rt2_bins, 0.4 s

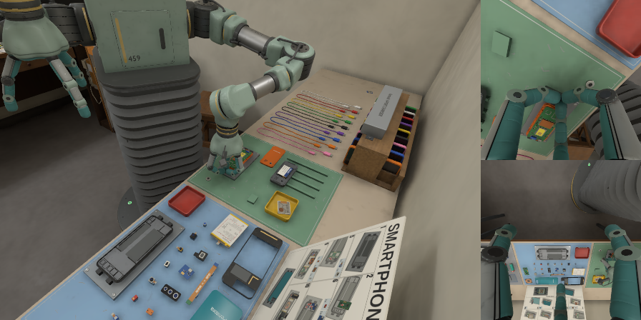R 390 -230 314, 0 0 -100, 0 100 0, 142, tips 0 -82 147, 71 41 147, -71 41 147. L 455 120 32, 0 0 -100, -1 -100 0, 4, tips 0 10 133, 8 -5 133, -9 -5 133. Base. Camera 981 -130 584, -66 38 -65, 45 89 6

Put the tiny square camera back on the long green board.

0 128 129 128 128 128 128 0 128 128 128 128 128 128 128 128 128 113 153 125 128 128 128 255 128 128 128 128 128 128 128 128 128 128 128 128
